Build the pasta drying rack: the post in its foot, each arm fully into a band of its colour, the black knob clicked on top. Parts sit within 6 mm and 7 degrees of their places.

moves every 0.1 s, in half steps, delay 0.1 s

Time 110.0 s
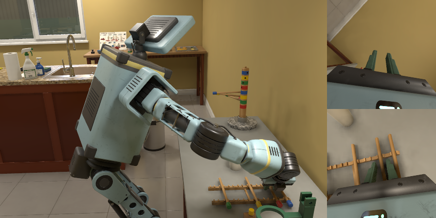C520 R605684498500582557600499500027e535608454 L458622790583537541515414548026e394630698

hold
R500500500
R500500500500500502473
hold
hold
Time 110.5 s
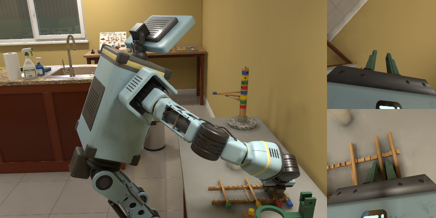C520 R605685498499582557600500500009e536608455 L458622790583537541515414548026e394630698

hold
hold
hold
R500478502
R499456510502500500500
R499450537503504503500
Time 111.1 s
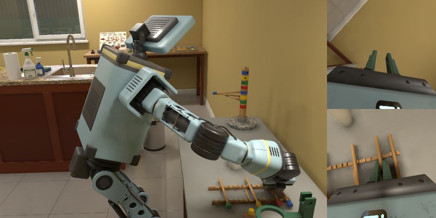C520 R605681499499582558600500500009e535606454 L458622790583537541515414548026e394630698

R496456565505510505500
R495460587504514507500
R494460597506514510500e511492507
R493460603508514510500
R493460603508516510500
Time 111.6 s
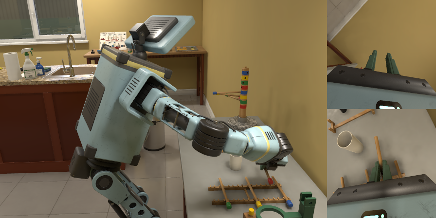C520 R603668525501578562599509488008e537604455 L458622790583537541515414548026e394630698

R493462603507518512500
R493462603509518513500
R491464601509518513500
R493464603511518513500
R492462605511520515500
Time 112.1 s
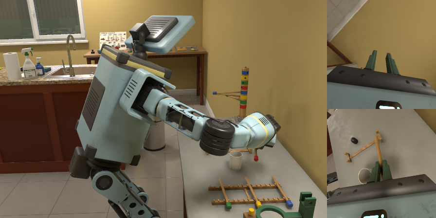C520 R601659550502574568594521474008e544608461 L458622790583537541515414548026e394630698

R493462603511520515500
R491464603511520515500e535506540
R490466605513522516500e536504544
R491466603513522516500
R491466603514522518500
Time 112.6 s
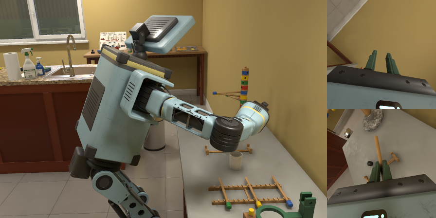C520 R599649579505567574583538460008e554610473 L458622790583537541515414548026e394630698

R491466603514522518500
R490466605514524518500
R492468605516524518500
R492468605515524520500e532502570
R491468603515524520500e529498573
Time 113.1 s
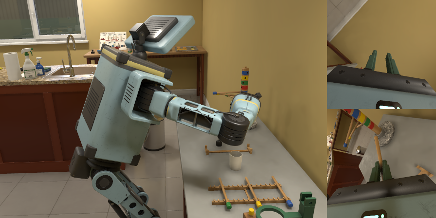C520 R597639610512556582563559450008e563612490 L458622790583537541515414548026e394630698

R491466603515524520500
R491468603515524520500
R490468605515522520500
R492468605515522520500
R493470603515524520500e506514592
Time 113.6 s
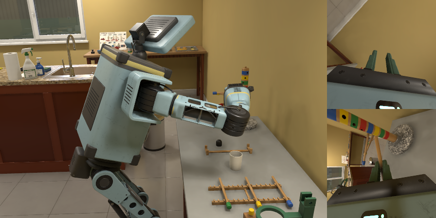C520 R594631636518548586542575449008e568615513 L458622790583537541515414548026e394630698

R492470599515524520500e499512593
R491470595515522520500e494514591
R493474577512516517500e489510576
R497484555509512513500e490508555
R499492527
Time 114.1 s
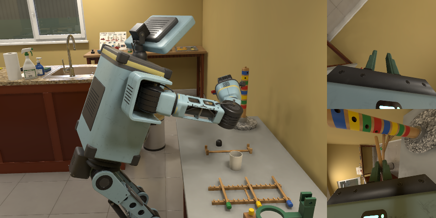C520 R592624658526541587520586453008e566617535 L458622790583537541515414548026e394630698

R500500508
hold
hold
R511510497500502502500
R521518497
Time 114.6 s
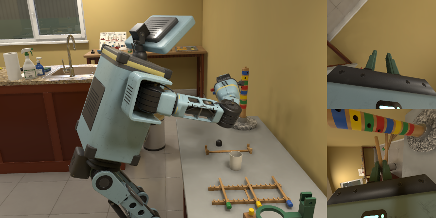C520 R593625659527541587518587454008e566618536 L458622790583537541515414548026e394630698

R520516503500500502500
R514506512
R509502515
R509502513
R511502507
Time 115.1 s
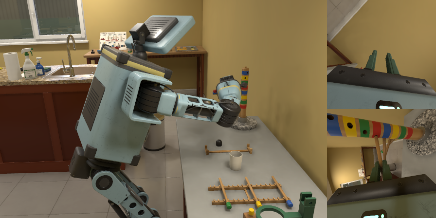C520 R597627662526542587517587453008e566617539 L458622790583537541515414548026e394630698

R512500503
R512498503
R510498502
R506498501
hold
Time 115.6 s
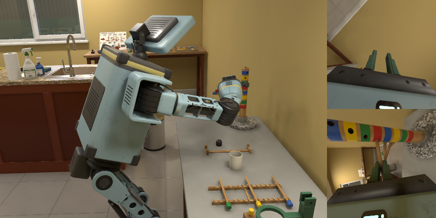C520 R600627662526542587517587453008e566616540 L458622790583537541515414548026e394630698

hold
hold
R510500502
R519498507
R523498508500502502500
R521498507
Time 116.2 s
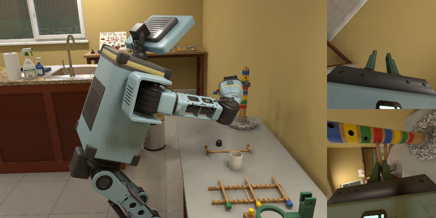C520 R603627664526542587516587453008e565615543 L458622790583537541515414548026e394630698

R513500505
R506500501500500498500
R500504498501500494500
R497506497502500490500
R493508496505500489500
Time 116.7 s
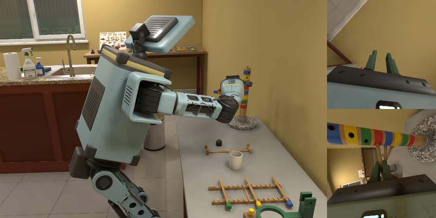C520 R604627664527541587518587454008e565616543 L458622790583537541515414548026e394630698

R491508496504500491518
R494506499
hold
hold
hold
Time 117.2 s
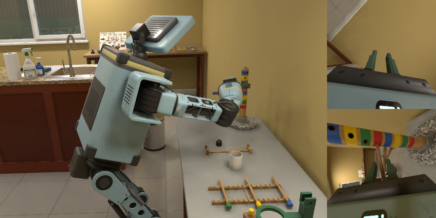C520 R603629663529538588523587455026e565618541 L458622790583537541515414548026e394630698

hold
hold
R493490478e507494473
R485482453500500498500
R475488434498496491500
R465504425497494487500
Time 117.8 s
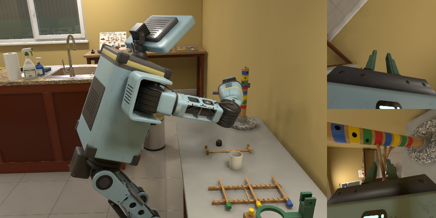C520 R599626655529537588526586455026e566619532 L458622790583537541515414548026e394630698

R460514414495492480500
R458526405492488475500e495510396
R457528399492486473500e492500391
R460526397492486475500e485496389
R462526396489488477500e480490392
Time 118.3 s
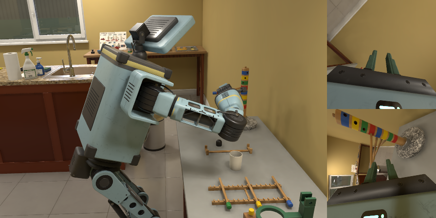C520 R589632629529537588548574453026e564621504 L458622790583537541515414548026e394630698

R467522395489488477500e473480392
R467526393489486479500e467470395
R469522393488486481500
R472522392488486481500
R473522392488486481500
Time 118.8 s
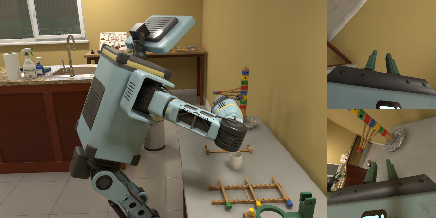C520 R581638603527540588565559453026e554614475 L458622790583537541515414548026e394630698

R475522393488486483500
R477522395487486484500
R480520406489486485500e440444433
R484518418491488487500e445450447
R487516427490490489500
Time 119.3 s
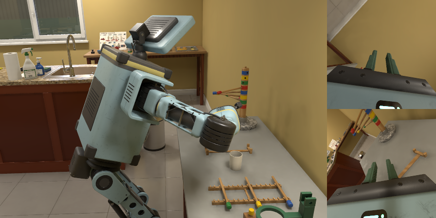C520 R574644573523546586580542457026e538600455 L458622790583537541515414548026e394630698

R487518431490490489500
R486518433490490489500
R488518431492490492500
R486520426490488491500
R486522418488486489500
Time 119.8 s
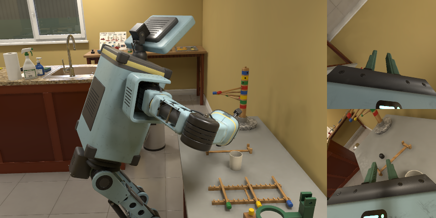C520 R570649554519551584587531461026e522595445 L458622790583537541515414548026e394630698

R483524411487484486500
R481528402487480486500
R481534396487478486500
R481540394485478486500
R481544396483478485500e445500488
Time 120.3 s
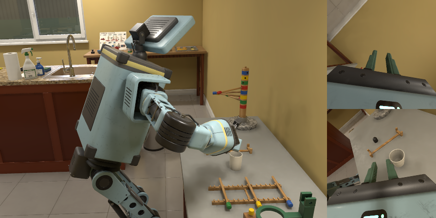C520 R566656530513558580595517472026e504592439 L458622790583537541515414548026e394630698

R478548398483476487500e456506493
R478550400482474489500
R479556402482472489500
R482552415484474490500
R483544436487478493500
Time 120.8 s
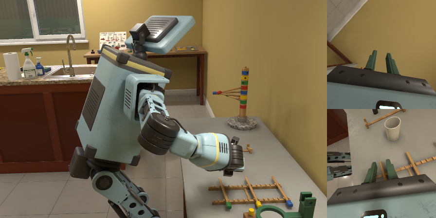C520 R560669502503570572600503494026e496593438 L458622790583537541515414548026e394630698

R490530458493486496500
R496514483496494499500
hold
R500500500
R500500500
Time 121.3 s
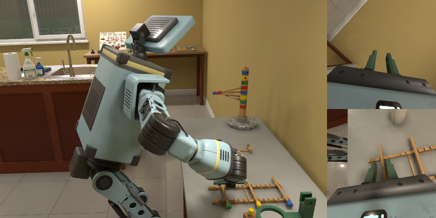C520 R558675495498573568600500502026e497593438 L458622790583537541515414548026e394630698

R501508502
R502522509
R501532513500502500500
R500532508
R499530504
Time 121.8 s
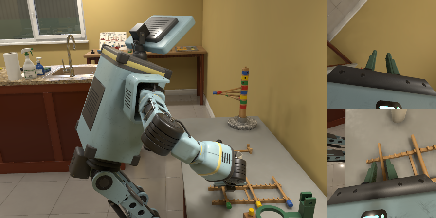C520 R558681497499573568600500502026e501594439 L458622790583537541515414548026e394630698

R500528500
R500524500e508508500
R500512500e498506500
hold
hold
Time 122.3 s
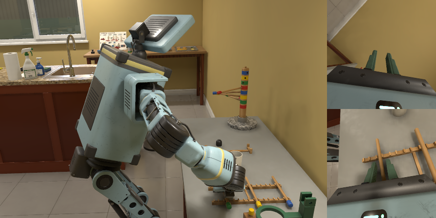C520 R558685497499573568600500501026e503596439 L458622790583537541515414548026e394630698

R500498500500500500473
hold
hold
hold
hold
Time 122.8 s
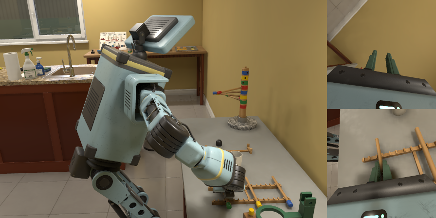C520 R558685497499573568600500501009e503595439 L458622790583537541515414548026e394630698

hold
R501478502
R502456509
R502446532501502504500
R504446557502506507500
R506444576501508511500
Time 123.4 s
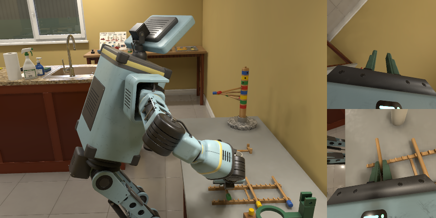C520 R559673506498573569600504498008e501593439 L458622790583537541515414548026e394630698

R509444587503508513500
R512446594503508513500
R512450594504508516500e543510509
R515452595504510516500
R517452595504512516500
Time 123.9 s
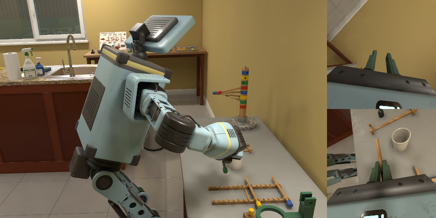C520 R563659531494570571598518491008e511593441 L458622790583537541515414548026e394630698

R519456596504512517500
R521460596506512518500
R525462599506512518500
R527464598506512518500
R529464596506512518500
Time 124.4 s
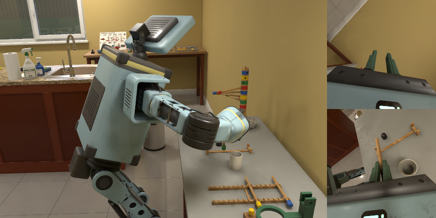C520 R569648558490565575592535482008e532596451 L458622790583537541515414548026e394630698

R531466597506514518500
R531468597506514518500e573498562
R533470599508514518500e570496567
R535470598507514520500e565496570
R535472598507514520500e560498573
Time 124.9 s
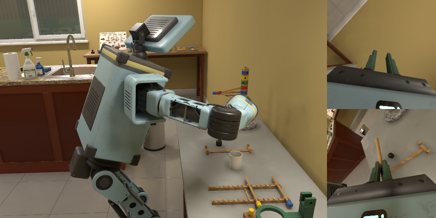C520 R577640582489559580582551474008e552597468 L458622790583537541515414548026e394630698

R535470598507514520500e554496573
R535468598510514519500
R536468596510514519500
R538470596507514520500
R538470596507516520500
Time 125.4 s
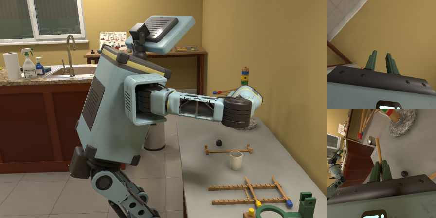C520 R588631611488550586565569469008e565596490 L458622790583537541515414548026e394630698

R538466596509516521500
R536464596510514519500
R534464595510514519500
R534462593510514519500
R534464587508514518500
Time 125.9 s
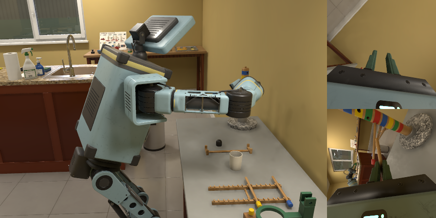C520 R596622635491541591548582468008e571597514 L458622790583537541515414548026e394630698

R526470570507510514500
R518478550506508510500
R511488523
hold
R500498498500500500500
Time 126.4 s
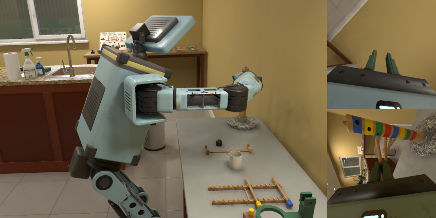C520 R600617646493537593540586469008e571596525 L458622790583537541515414548026e394630698

R500500500
hold
R501502502
R508508508
R515512516500500502500
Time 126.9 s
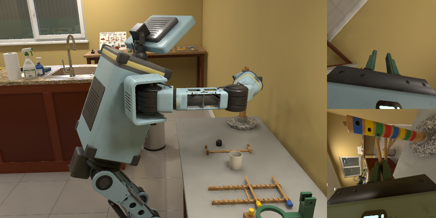C520 R602618648492537593539587469008e571597527 L458622790583537541515414548026e394630698

R512512517
R506506516
R502502515
R502502515
R507502514
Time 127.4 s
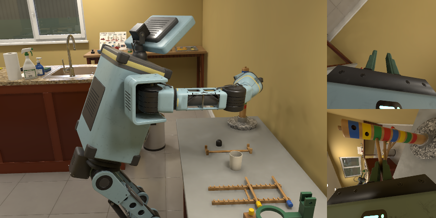C520 R603619652492537593539587469008e570599533 L458622790583537541515414548026e394630698

R509500513
R512500511
R510500509
R507500506
R501498502
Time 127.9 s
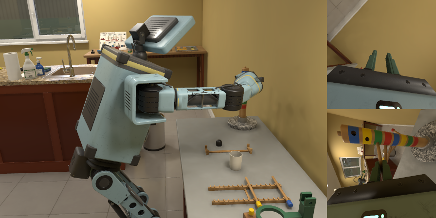C520 R605619654492537593539587469008e569599537 L458622790583537541515414548026e394630698

hold
hold
hold
R508500508498502500500
R515498516
R515498520
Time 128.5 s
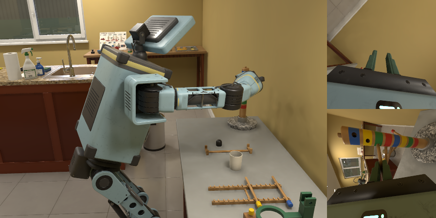C520 R607619656493538592538587468008e569599540 L458622790583537541515414548026e394630698

R514498518
R508500510500500502500
R505502505500500500500
R500506500503500497500
R495508495508502494500
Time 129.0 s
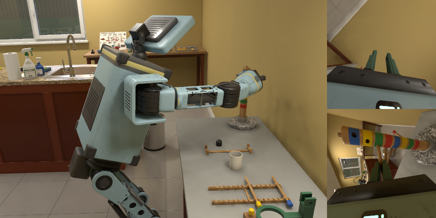C520 R608619657492537593539587469008e568599543 L458622790583537541515414548026e394630698

R494508492510502492500
R492508492508500494518
R495506495505500495500
hold
hold
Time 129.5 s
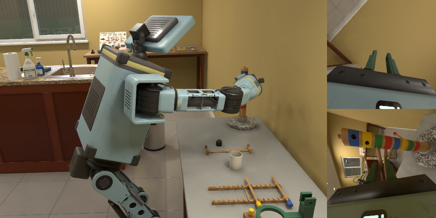C520 R607620656495532595543586473026e569603538 L458622790583537541515414548026e394630698

hold
R500500498
hold
hold
hold
R501492478
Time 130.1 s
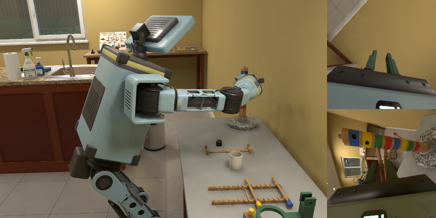C520 R607620656495532595543586473026e569603538 L458622790583537541515414548026e394630698

R502486453
R503488433497498497500
R499498423491498494500e508474426
R496508410486496490500
R490518401481494485500
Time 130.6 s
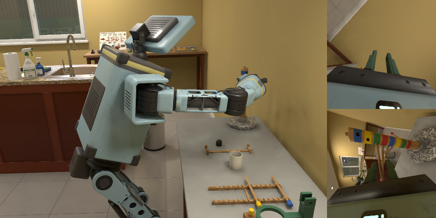C520 R607619638495538593547583469026e571598519 L458622790583537541515414548026e394630698

R488528394481492485500
R488528394481492485500
R485532395483492485500
R485530397485490486500
R485532397485490486500
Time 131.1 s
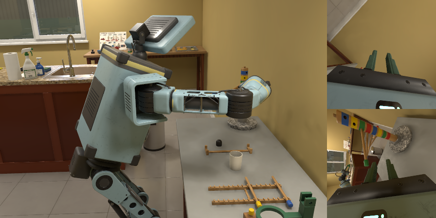C520 R603627609496553585561569460026e567594495 L458622790583537541515414548026e394630698

R484532399485490486500
R482534399485488486500e468494430
R482536399486486488500
R484534399487486486500
R484538399487486486500
